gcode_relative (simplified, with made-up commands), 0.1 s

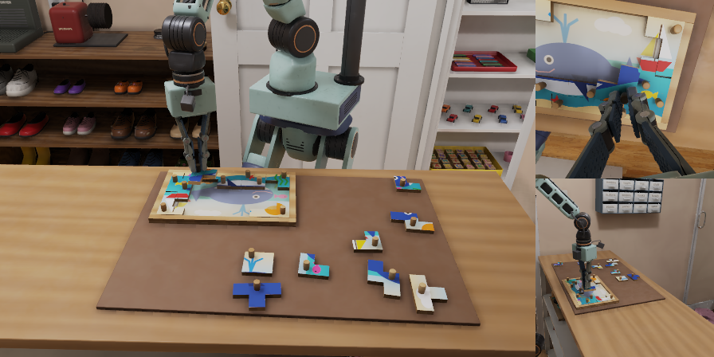R 470 -38 86, 4 4 -100, 73 -68 1, 10. Base. Camera 1217 507 618, -76 -37 -54, -44 90 0

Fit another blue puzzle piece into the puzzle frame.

G91 G1 X-1.9 Y-1.2 Z-7.1 A0.0 B0.1 C0.7 S0.0
